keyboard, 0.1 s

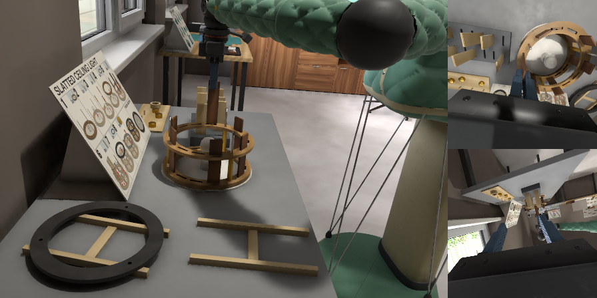R -43 286 1740, -8 42 -90, 100 -1 -9, 66. L -7 282 1077, 1 100 -1, -2 -1 -100, 4. Camera 1259, 3 41 91, 100 -8 0

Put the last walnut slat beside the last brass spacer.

L> f2 x4
